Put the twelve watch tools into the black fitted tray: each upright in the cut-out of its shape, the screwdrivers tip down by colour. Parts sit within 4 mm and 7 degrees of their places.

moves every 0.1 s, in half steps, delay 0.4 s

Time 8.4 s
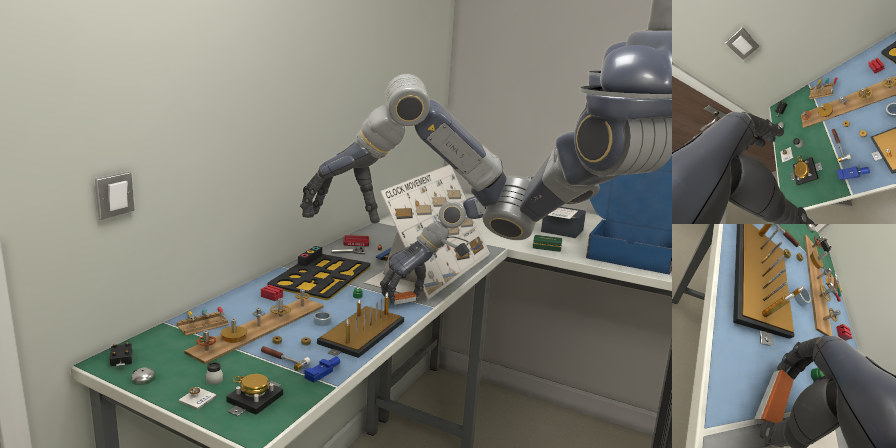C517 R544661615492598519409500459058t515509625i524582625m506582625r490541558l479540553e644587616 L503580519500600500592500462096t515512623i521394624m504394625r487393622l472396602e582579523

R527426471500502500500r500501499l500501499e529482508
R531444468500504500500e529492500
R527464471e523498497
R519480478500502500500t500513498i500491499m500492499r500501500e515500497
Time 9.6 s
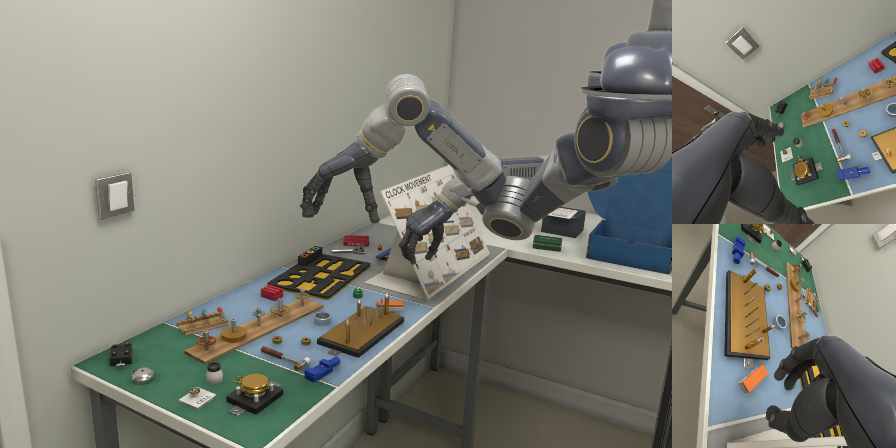C517 R552633607492598519407500462029t515525624i524570626m506569625r490541565l479539559e656580619 L503580519500600500592500462096t515512623i521394624m504394625r487393622l472396602e581579523

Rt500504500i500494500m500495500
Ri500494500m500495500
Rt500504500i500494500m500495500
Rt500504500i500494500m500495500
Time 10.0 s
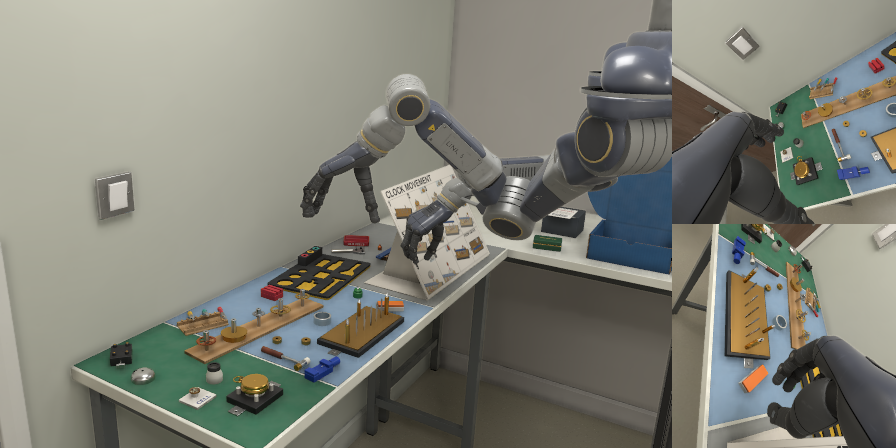C517 R552633607492598519407500462018t515529624i524563626m506563625r490541566l479539560e656580619 L504580519500600500592500462096t515512623i521394624m504394625r487393622l472396602e581579523

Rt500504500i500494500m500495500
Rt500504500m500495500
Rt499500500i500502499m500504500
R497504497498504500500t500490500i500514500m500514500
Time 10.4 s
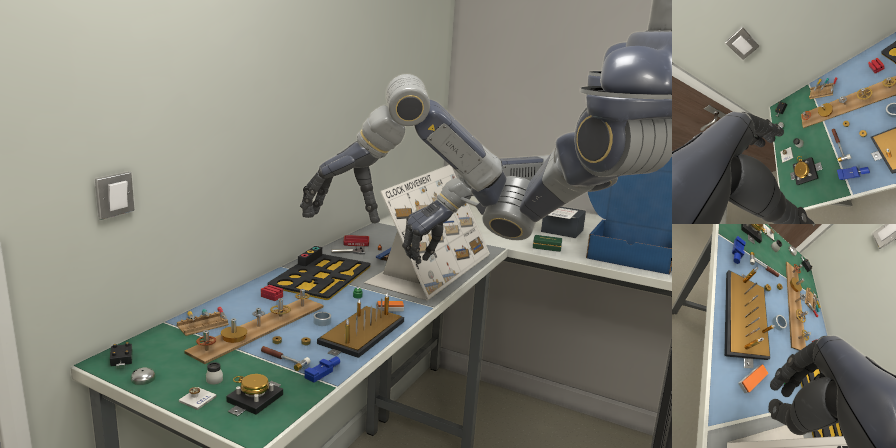C517 R552633607492598519407500462007t515534624i524555626m506556625r490541566l479539560e656580619 L503580519500600500592500462096t515512623i521394624m504394625r487393622l472396602e581579523

R488510497496508499500t500481500i501521500m500521499
R480518498494512499500t500476500i500524500m500519500
R472524496493514496500t500474500i499525500m500526500
R468528497491518496500i499520500
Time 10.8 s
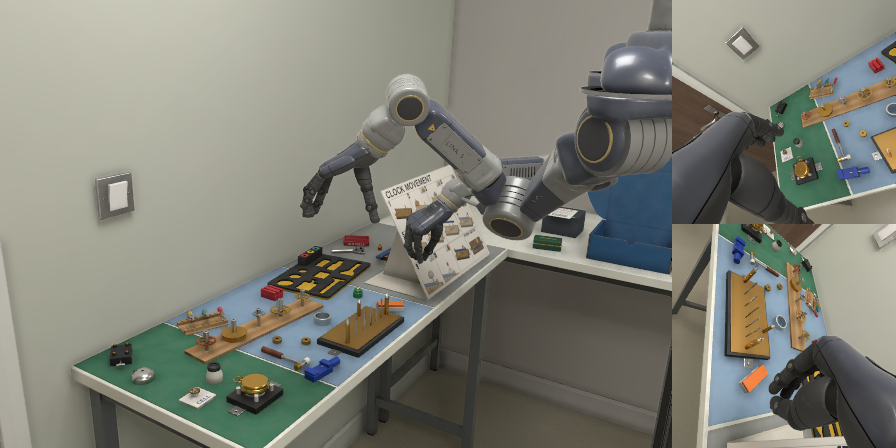C517 R552633607492598519407500462002t515536624i524552625m506555625r490541566l479539560e656580619 L504580519500600500592500462096t515512623i521394624m504394625r487393622l472396602e581579523

R465528499488522497500
R465530499488522499500
R466532497488522499500
R470538498488520497500
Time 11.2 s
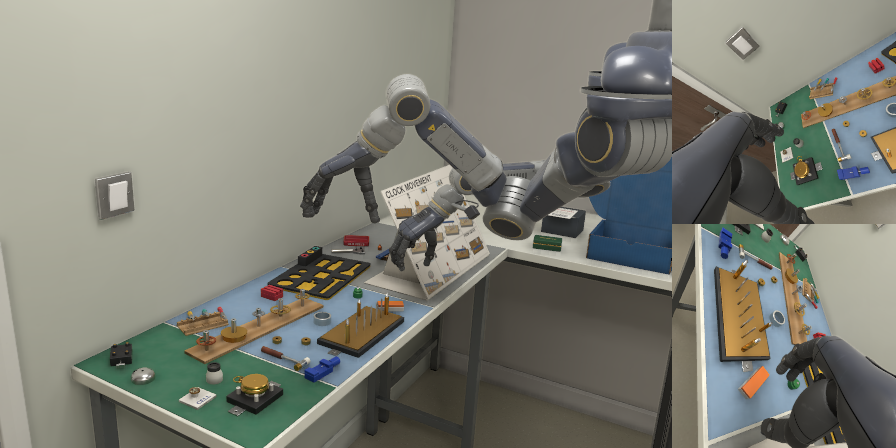C517 R547638607496599514404500472062t515507625i524584626m506585626r490541566l479539560e652583618 L504580519500600500592500462096t515512623i521394624m504394625r487393622l472396602e581579523

R472544498490518498500
R480546498494514501500
R490542498
R498532498500502502500
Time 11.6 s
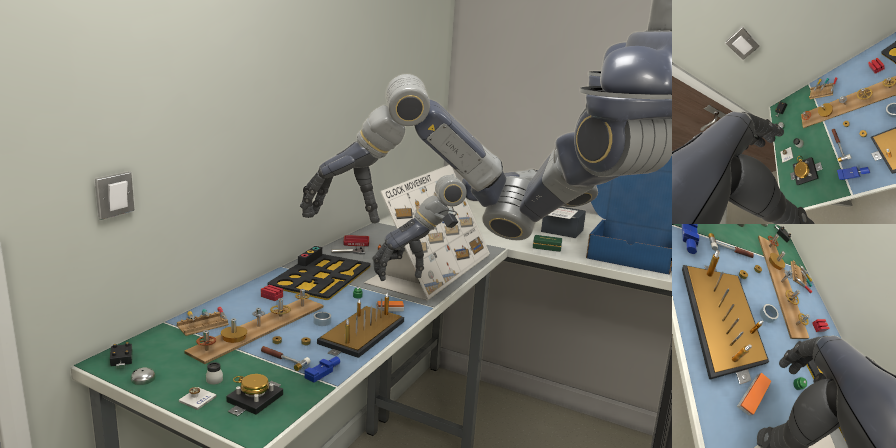C517 R539646606499600505401500488075t515502624i523591626m506591625r490541566l479539560e644588615 L503580519500600500592500462096t515512623i521394624m504394625r487393622l472396602e581579523

R500522498e492500500
R500512498500500500500
hold
hold
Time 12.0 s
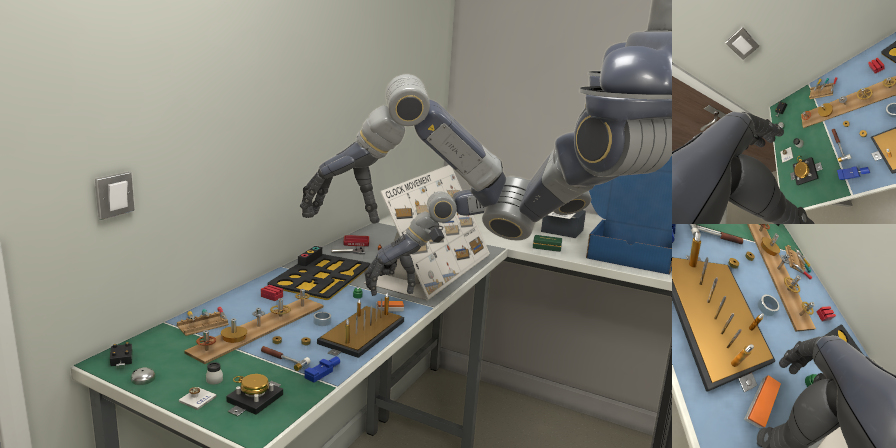C517 R536656606500600500400500496075t515502624i523591626m506591625r490541566l479539560e639592611 L503580519500600500592500462096t515512623i521394624m504394625r487393622l472396602e581579523

R503510497
R503524497
R501526496500502500500
R501520496
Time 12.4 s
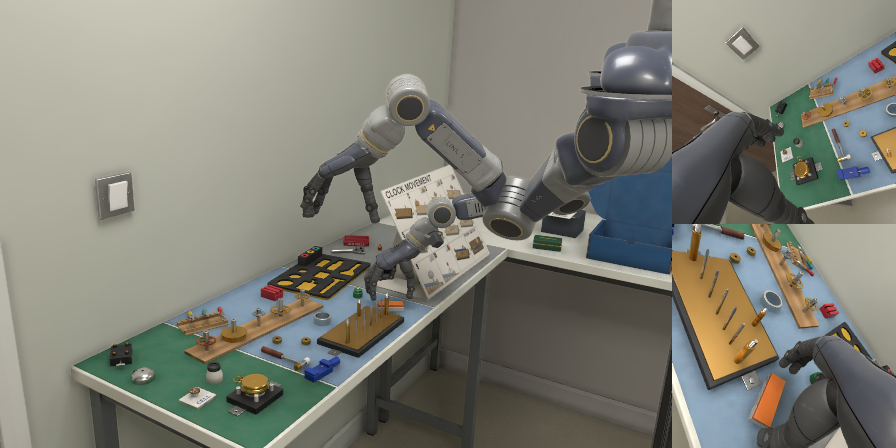C517 R535658606500600500400500496075t515502624i523591626m506591625r490541566l479539560e638592611 L504580519500600500592500462096t515512623i521394624m504394625r487393622l472396602e581579523

R502512498
hold
hold
Rt500504500i500498500m500496500
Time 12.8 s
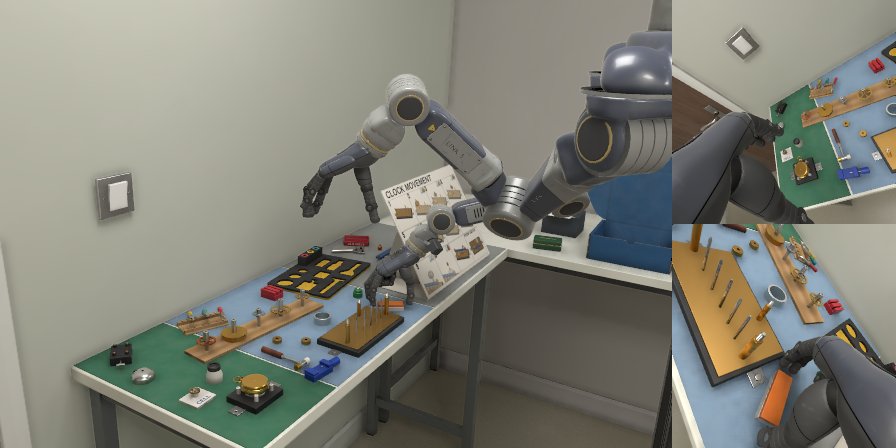C517 R535663606500600500400500497075t515502624i523591626m506591625r490541566l479539560e637593609 L503580519500600500592500462096t515512623i521394624m504394625r487393622l472396602e581579523

Rt500505500i500497499m500495500
Rt500505500m500495500
Rt500505500i500496500m500495500
Rt500505500i500494500m500495500
Rt500504500i500494500m500495500
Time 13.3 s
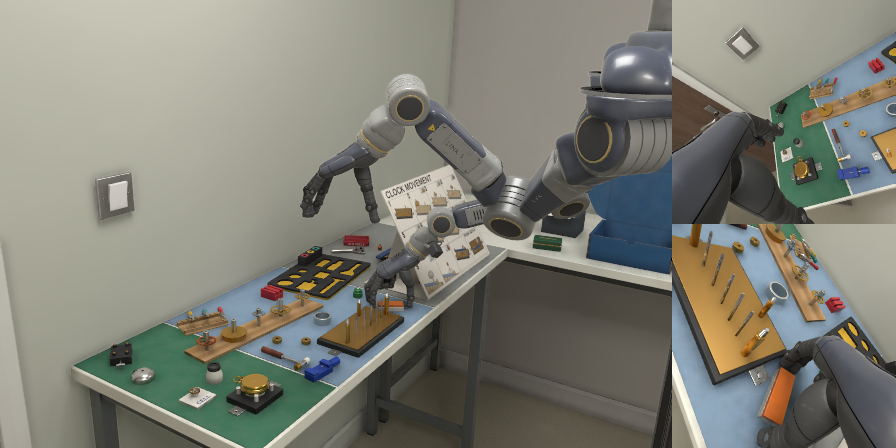C517 R536664606500600500400500497071t515504624i523590626m506589625r490541566l479539560e637593609 L504580519500600500592500462096t515512623i521394624m504394625r487393622l472396602e581579523

Rt500499500i500495500m501500500
Rt500504500i500499500m500499500
Rt500510500i500497500m500497499r500500498l500501498
Rt501516499i500495500m500493499r500500497l501500497
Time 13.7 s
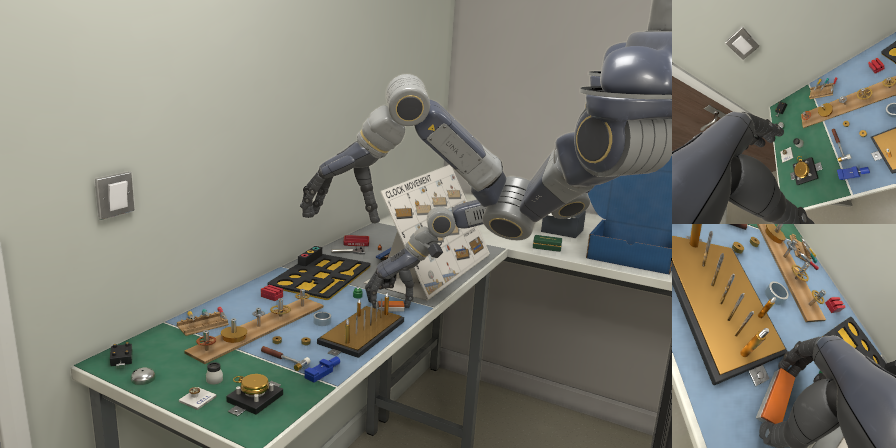C517 R536664606500600500400500497062t515508624i523585625m506584625r490541566l479539560e637593609 L503580519500600500592500462096t515512623i521394624m504394625r487393622l472396602e581579523

Rt501515499i500493500r500500497l501500497
Rt501515499i499492500m500492499r500500497l501500497
Rr500500497
Rr500500497l500500498
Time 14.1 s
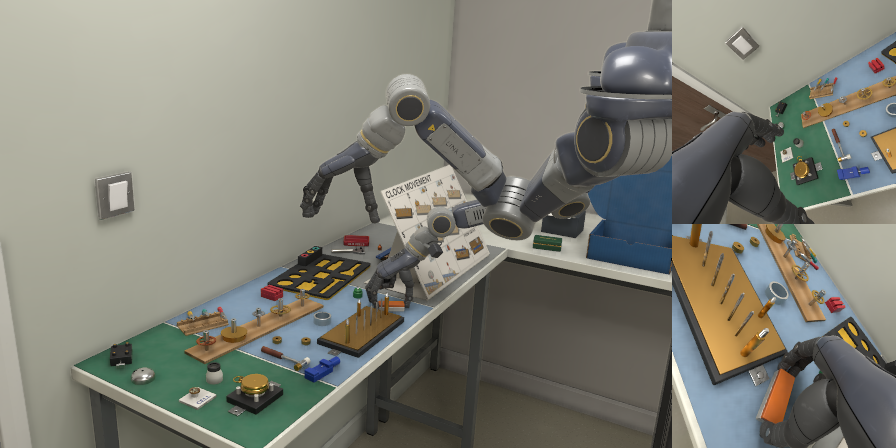C517 R536664606500600500400500497059t515509624i524583625m506583625r490541564l479539558e637593609 L503580519500600500592500462096t515512623i521394624m504394625r487393622l472396602e581579523

Rr500500497l500500498
R501494496
R501480496r500501497l500501498
R505462497
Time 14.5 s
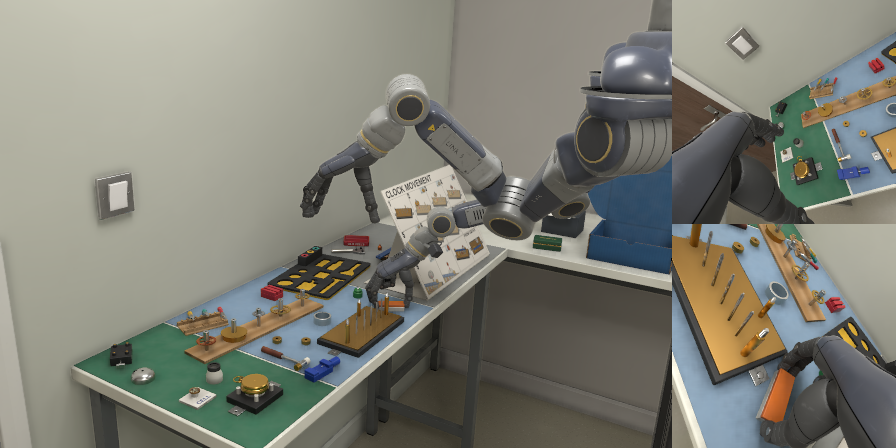C517 R536664606500600500400500497058t515510624i523583626m507583625r490541561l479539555e637593609 L503580519500600500592500462096t515512623i521394624m504394625r487393622l472396602e581579523

R511440496502500500500
R518422492504498501500
R534418483506494499500r499501499l500501499e533484515
R552422476510492500500e545486512
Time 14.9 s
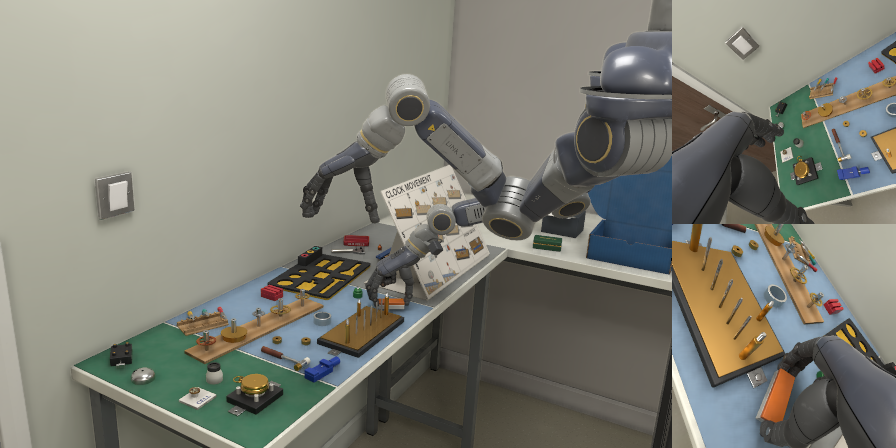C517 R536661606500600500400500497058t515510624i523583626m507583625r490541557l479540552e638593610 L503580519500600500592500462096t515512623i521394624m504394625r487393622l472396602e581579523

R568434470514492501500e560492499
R579450464516490499500e568496490
R579466464516490499500e567494486
R570476468514490501500
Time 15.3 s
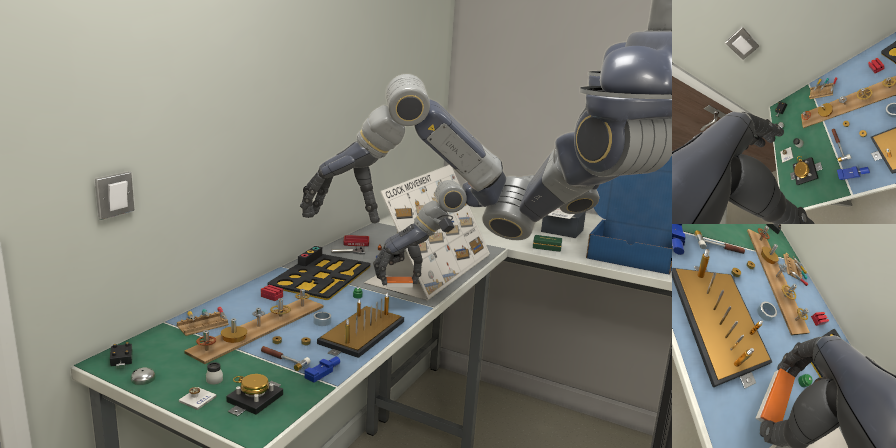C517 R541645604499600504400500494058t515510624i523583626m507583625r490542556l478541551e644591612 L503580519500600500592500462096t515512623i521394624m504394625r487393622l472396602e581579523

R552486476512492501500
R534492483508494500500
R517496489
hold
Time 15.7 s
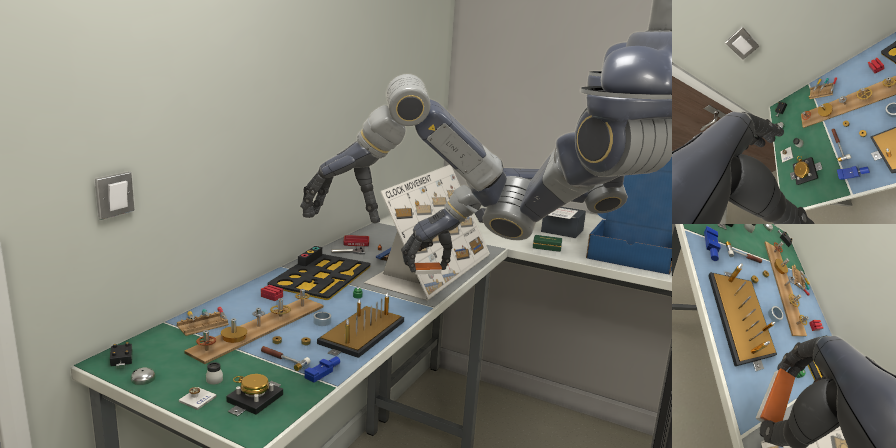C517 R557635598497599516401499488058t515510624i523583626m507583625r490542556l478541551e659590610 L504580519500600500592500462096t515512623i521394624m504394625r487393622l472396602e581579523

hold
hold
hold
hold
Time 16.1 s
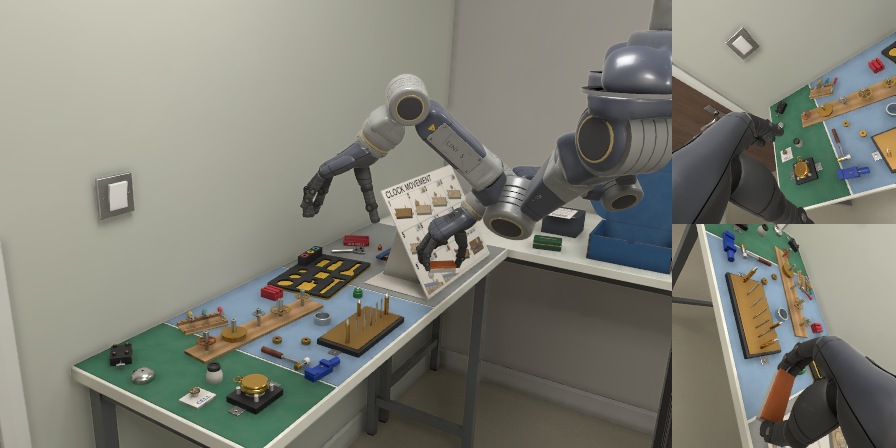C517 R563633595496598521401499484058t515510624i523583626m507583625r490542556l478541551e667588608 L504580519500600500592500462096t515512623i521394624m504394625r487393622l472396602e581579523

R502500498
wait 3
B502500501
B508499502
B516498504
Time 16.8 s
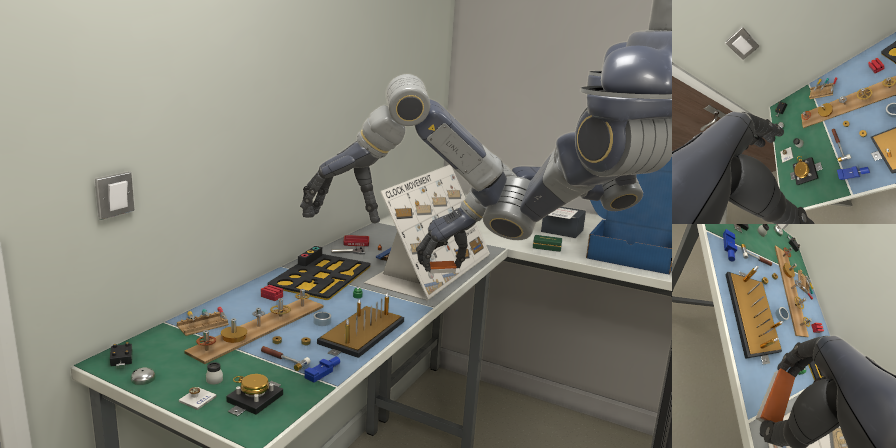C517 R564633595497598520401500484058t515510624i523583626m507583625r490542556l478541551e667588608 L504580519500600500592500462096t515512623i521394624m504394625r487393622l472396602e581579523

B524497507
B532496509
B539495511
R498502500 B544494512
B548493514
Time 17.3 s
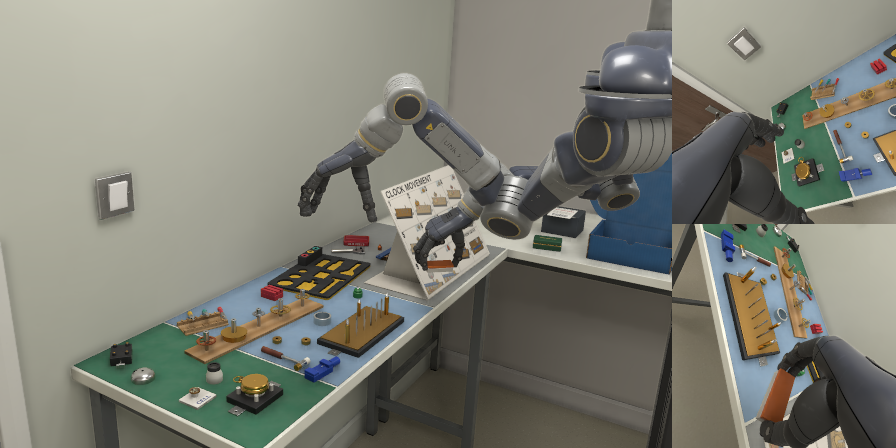C517 R559633597496598520401499483058t515510624i523583626m507583625r490542556l478541551e659588611 L500580519500600500593500463096t515512623i521394624m504394625r487393622l472396602e576579525

B552493515
B555494515
B556494515
B555493516
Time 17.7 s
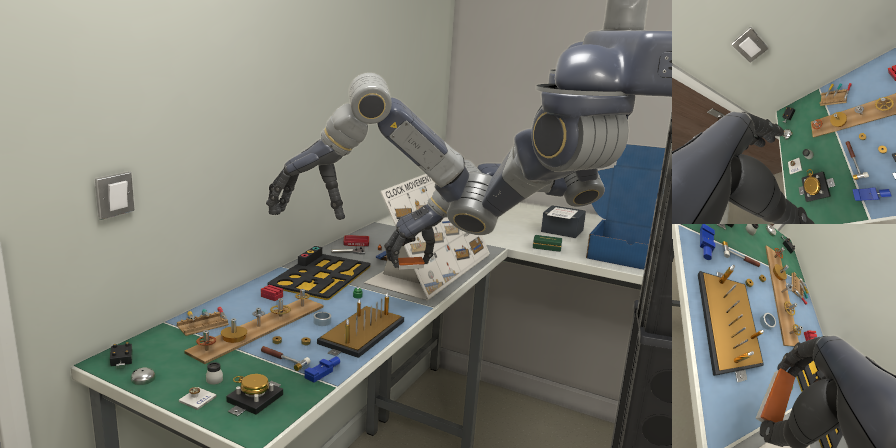C517 R543634602496598520402500480058t515510624i523583626m507583625r490542556l478541551e645588619 L486580523500600500594500465096t515512623i521394624m504394625r487393622l472396602e563579531

B554493516
B551494515
B547494513
B542494511
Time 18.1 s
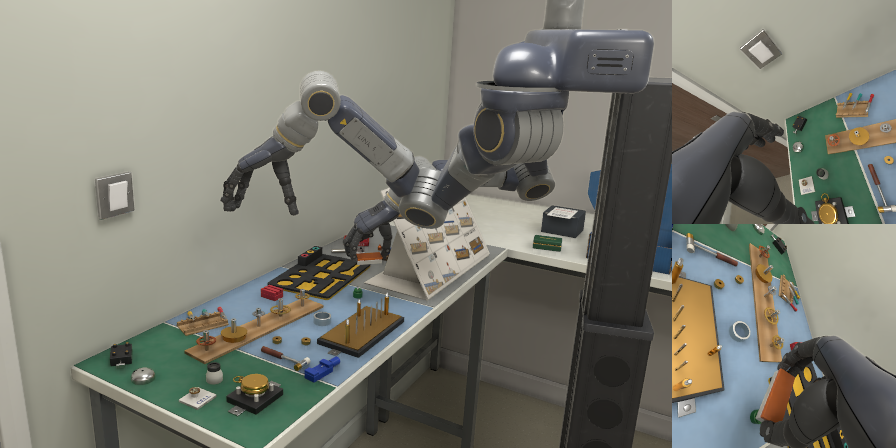C517 R514634610495598520403500475058t515510624i523583626m507583625r490542556l478541551e612588634 L461581529500600500595500470096t515512623i521394624m504394625r487393622l472396602e535579541

B536495510
B528497508
B521498506
R505496495 B513498504
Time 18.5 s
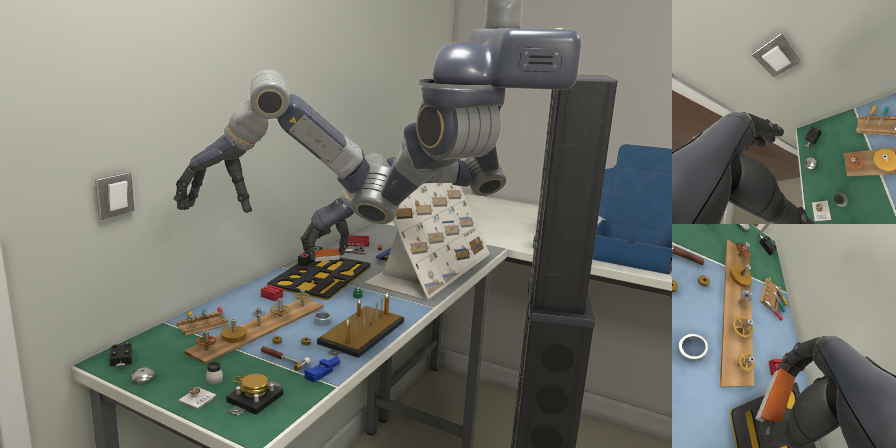C517 R490634616494598520404500471058t515510624i523583626m507583625r490542556l478541551e588588643 L440581532500600500597500475096t515512623i521394624m504394625r487393622l472396602e515579547

hold
hold
hold
hold
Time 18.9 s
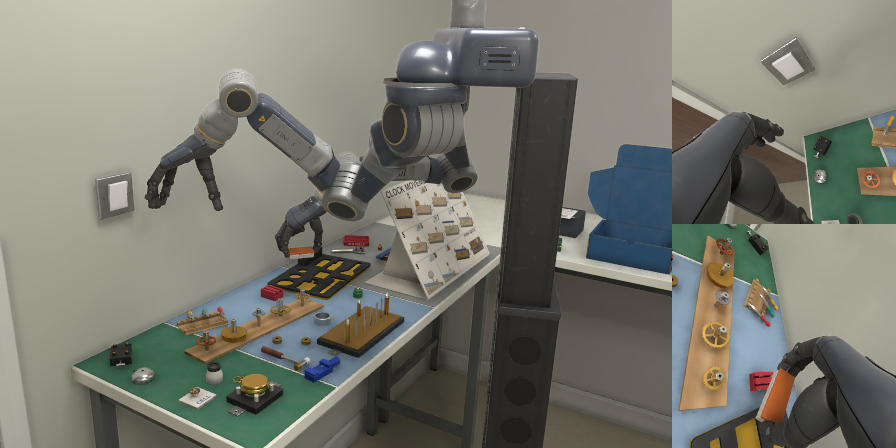C517 R478634618494598519405500469058t515510625i523583626m507583625r490542556l478541551e578588646 L430581533501600500597499477096t515512623i521394624m504394625r487393622l472396602e507579549

hold
hold
R506498522498494500500
R515496546496486499500
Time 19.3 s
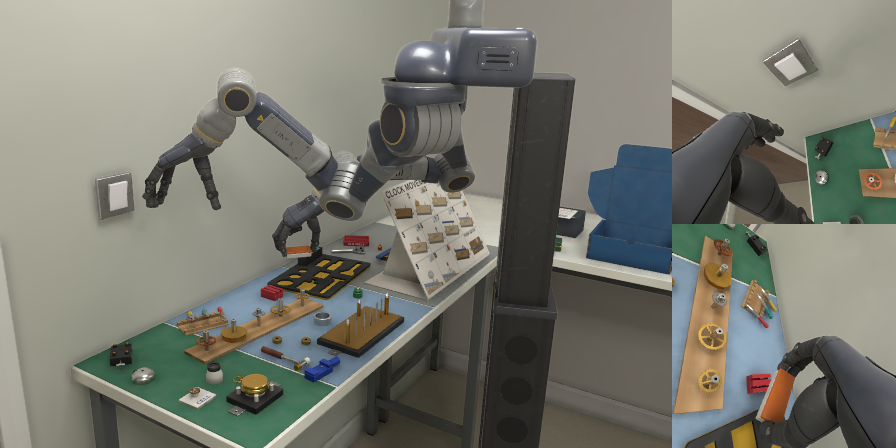C517 R477633618493598520405500469058t515510624i523583626m507583625r490542556l478541551e577588647 L430580533500600500597500477096t515512623i521394624m504394625r487393622l472396602e506579550

R521496574497480497500
R525496593495474497500e518404559
R521494603493472496500e513422542
R516494604493470496500e503452523
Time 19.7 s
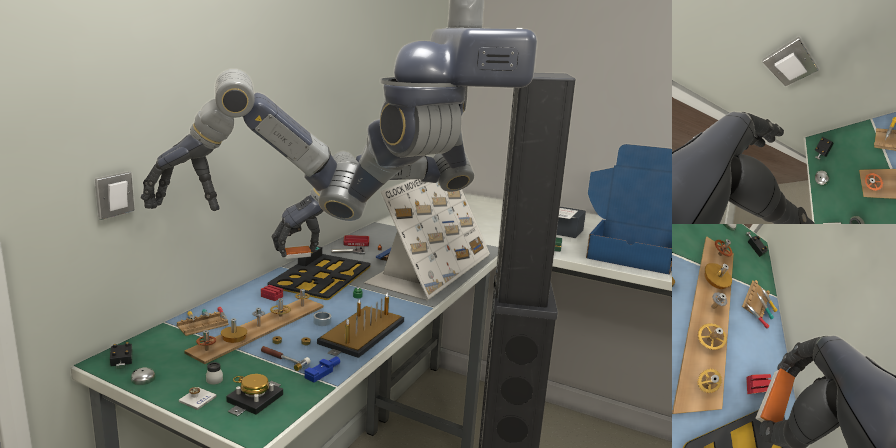C517 R477634621493598518406500466058t515510624i523583626m507583625r490542556l478541551e579582651 L429581533500600500597500477096t515512623i521394624m504394625r487393622l472396602e506579550

R511494599493466494500
R506492593493464494500
R506492585491462494500
R512496578491462494500
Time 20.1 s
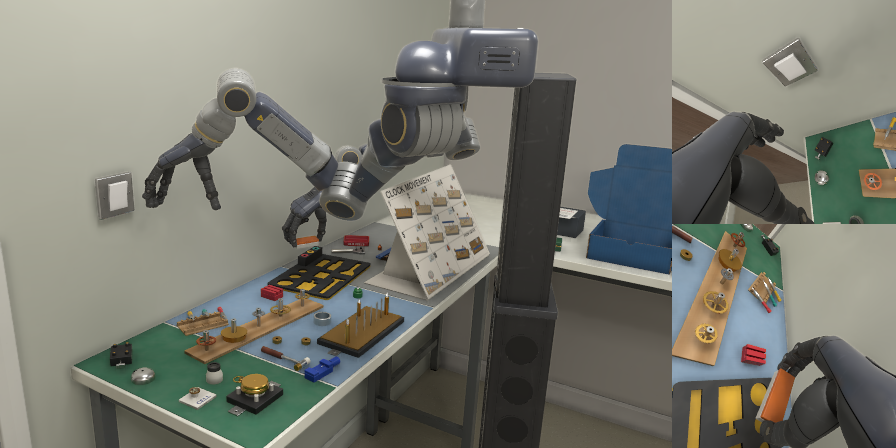C517 R482633640493599514413501451058t515510625i523583626m507583625r490542556l478541551e582568659 L430580533500600500597500477096t515512623i521394624m504394625r487393622l472396602e506579550

R521500574493462492500
R528510569495464493500
R525542556497470493500
R520578539499478496500
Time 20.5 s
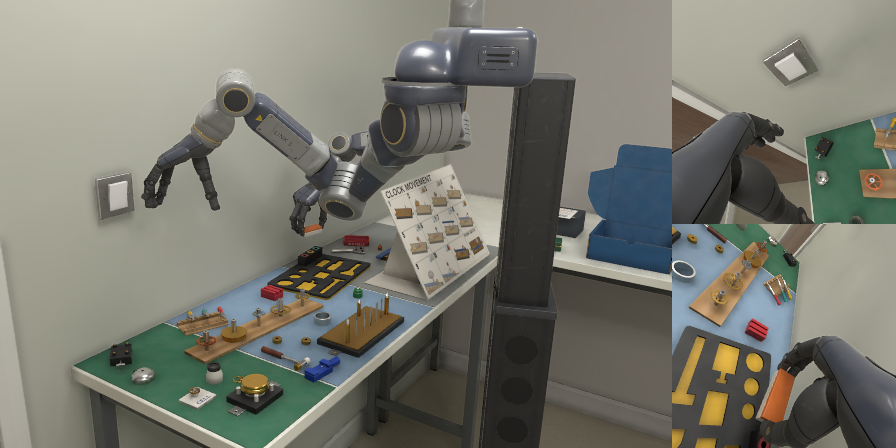C517 R483632661495600506429501429058t515510625i523583626m507583625r490542556l478541551e576565663 L430580533500600500597500477096t515512623i521394624m504394625r487393622l472396602e506578549

R514594521501488496500
R510588510500494498500e446528486
R505566503
R504544501
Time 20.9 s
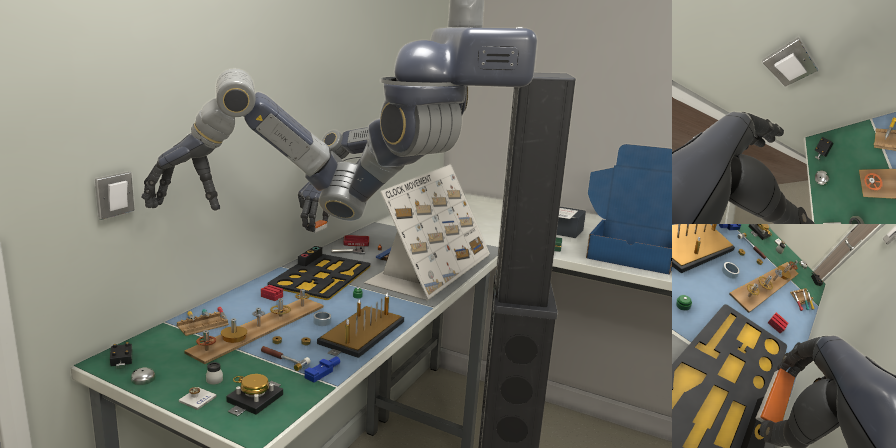C517 R488636676499600500450500413058t515510625i523583626m507583625r490542556l478541551e563565665 L430580533500600500597500477096t515512623i521394624m504394625r487393622l472396602e506579550

R502520498
R503504497
hold
hold
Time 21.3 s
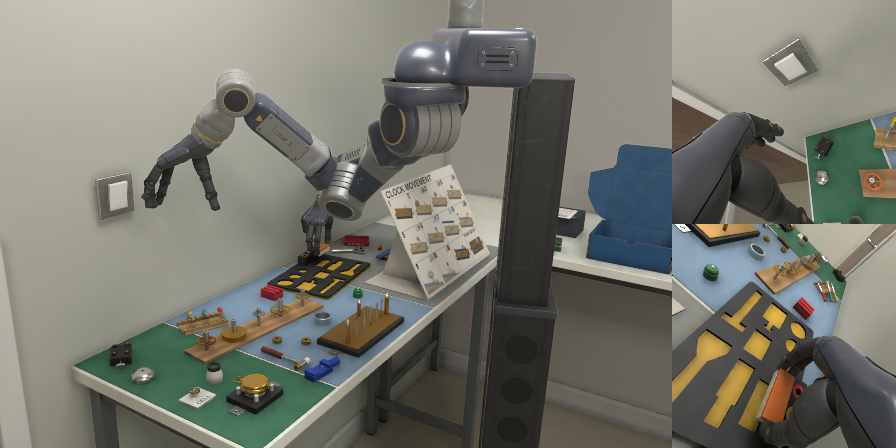C517 R490655679500600499456499410058t515510624i523583626m507583625r490542556l478541551e552572662 L430581533500600500597500477096t515512623i521394624m504394625r487393622l472396602e506579550

hold
hold
hold
hold
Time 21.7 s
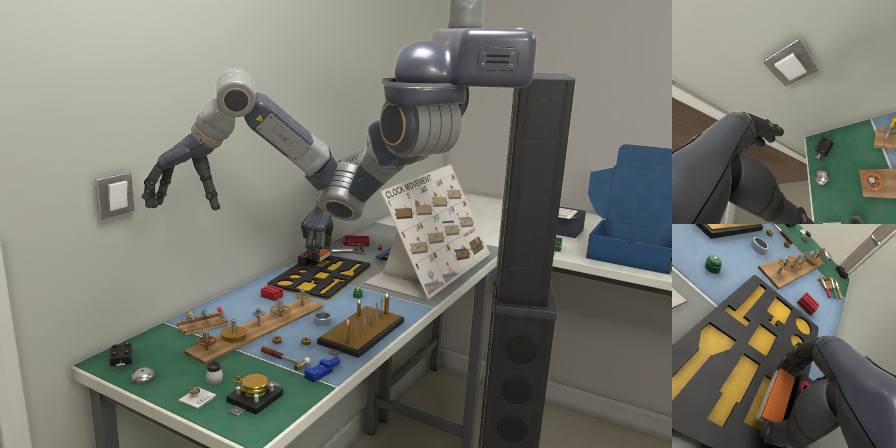C517 R490658679500600500456500410058t515510625i523583626m507583625r490542556l478541551e550573661 L430580533500600500597500477096t515512623i521394624m504394625r487393622l472396602e506579550

hold
R506504499t500515498r500501500l500501500
R510512500502502498500
R509518498
R507518497500500500500t500512500i500494500m500494500
R503510497t500504500i500498500m500498500
R501502496t500499500i500501500m500501500
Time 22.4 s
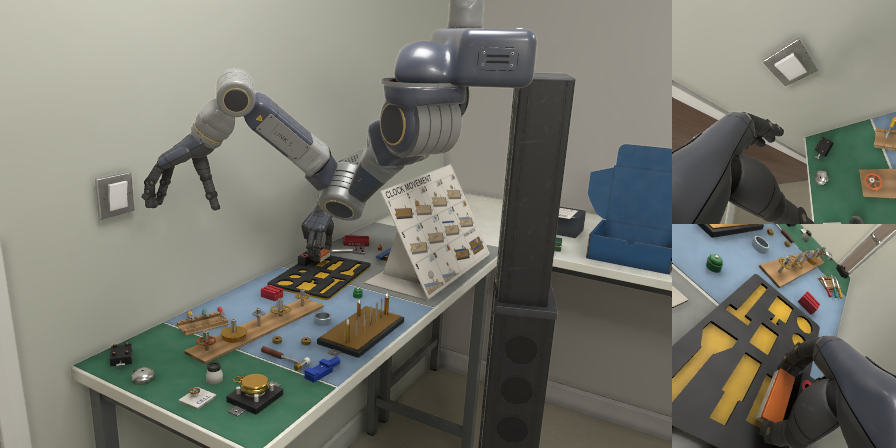C517 R491659680500600500455500410058t515510624i523583626m507583625r490542556l478542551e550573661 L430580533500600500597500477096t515512623i521394624m504394625r487393622l472396602e506579550

Rt500498500i500502500m500502500
Rt500497500i500503500m500503500
Rt500496500i500504500m500504500
Rt500495500i500505500m500506500r500498503l500499501
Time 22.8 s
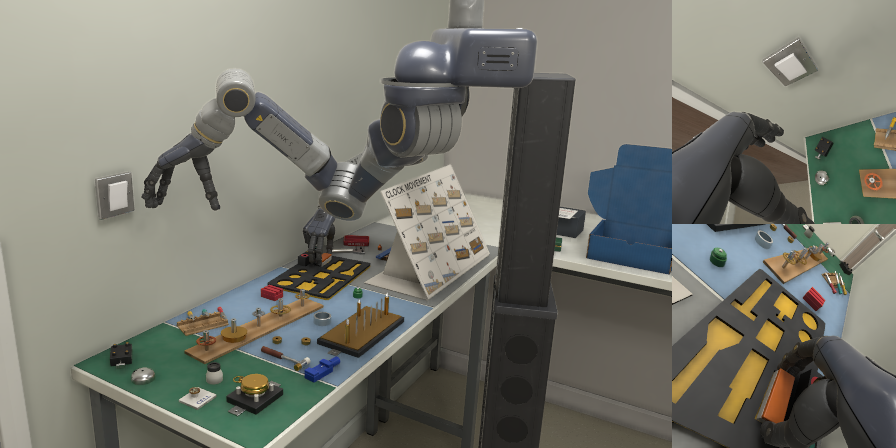C517 R492662680501600500455500411060t515509624i524583626m507584626r490543556l478542551e549575660 L430580533500600500597500477096t515512623i521394624m504394625r487393622l472396602e506579550

Ri500504500m500506500r500497504l501497504
Rr500498506l501498506
Rm500501500l501499503
Rm500499500l500500502
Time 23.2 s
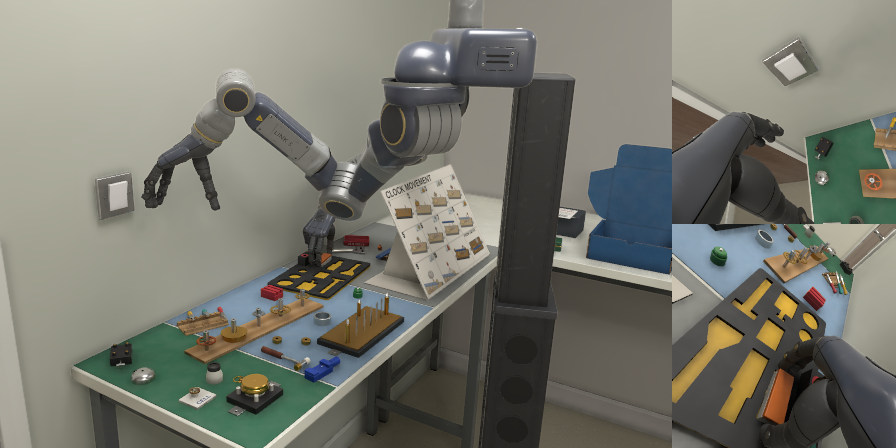C517 R492662680501600500455500411068t515505624i524588626m507587626r490543556l478542551e549575660 L430580533500600500597500477096t515512623i521394624m504394625r487393622l472396602e506579550

Rr500500502l500500502
Rr500500502
Rr500500502l501500502
Rr500500502
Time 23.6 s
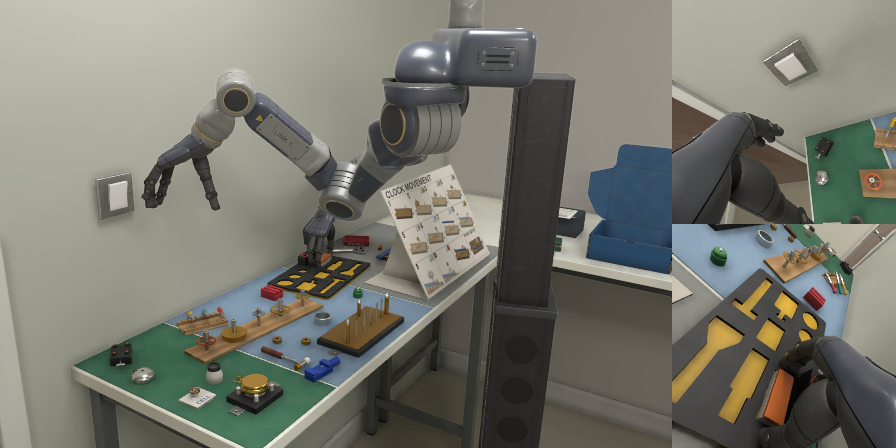C517 R492662680501600500455500411074t515502624i524590626m507592626r490540563l478539557e549575660 L430580533500600500597500477096t515512623i521394624m504394625r487393622l472396602e506579550

Rt500505501i500497500m500496500l501500501
Rt500506501m500495500
R500496498t500505500i500497500m500495500
Ri500496500m500495500
Rt500502500m500495500
Rt500503500i500496500m500495500
Rt500499500i500496500m500500499
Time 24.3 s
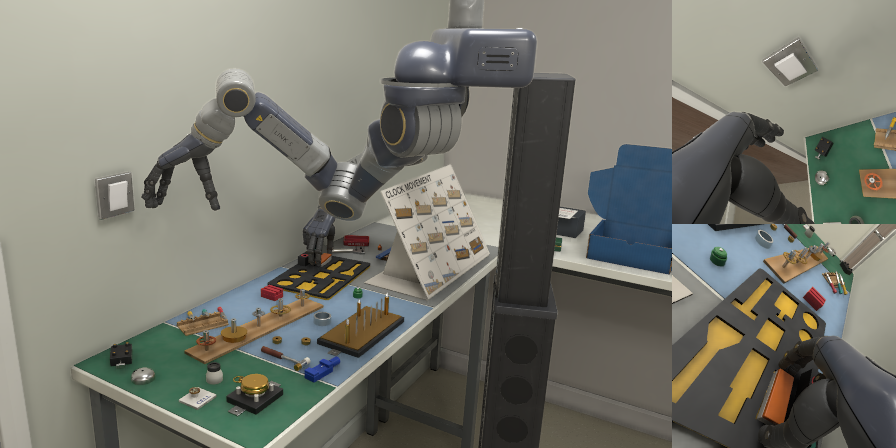C517 R492662680501600500455500411066t515507625i524588626m507587626r490540566l479539559e549575660 L430580533500600500597500477096t515512623i521394624m504394625r487393622l472396602e506579550

Ri500496500
Rt500502500i500501500m500498500
R501498496t501508500i500499500m500495500r500500499l500500499
Rt501513499i500497499m500494499r500500497l500500497
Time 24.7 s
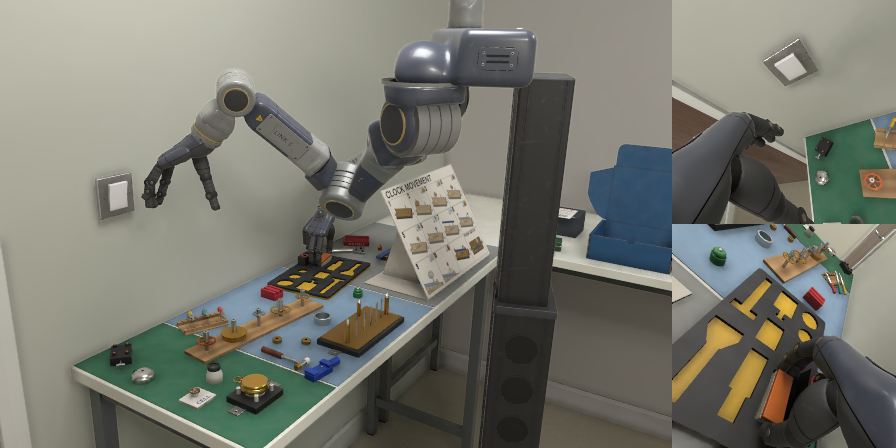C517 R491662680501600500455500411061t515507625i524583626m507583626r490540566l479539559e548575660 L430580533500600500597500477096t515512623i521394624m504394625r487393622l472396602e506579550

R501496494i499495500
Rt500512500i499494500m500493499r500500497l501500497
Rt500509500i500495500m500494500
Rt500503500i500499500m500498500r500500501l500500501
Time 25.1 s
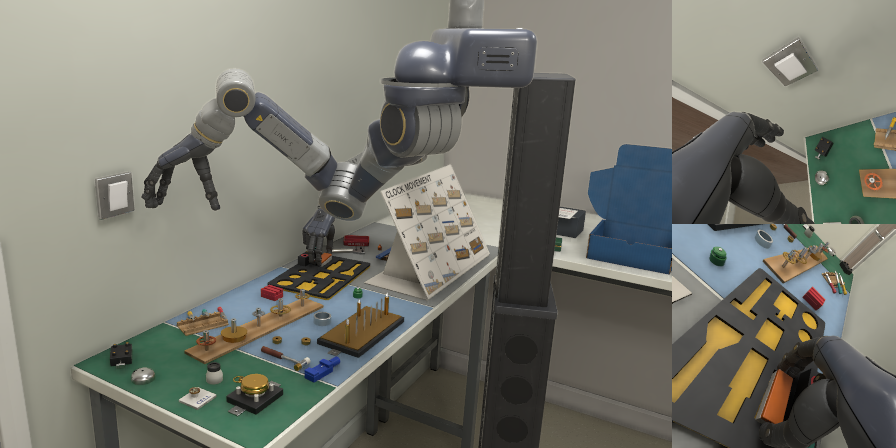C517 R491662680501600500455500411060t515508625i524583626m507583625r490540565l479539559e548575660 L430580533500600500597500477096t515512623i521394624m504394625r487393622l472396602e506579550

Rt500499500i500501500m500501500
Rt500498500i500503500m500503500
Rt500497500i500504500m500504500
Rt500496500i500505500m500504500
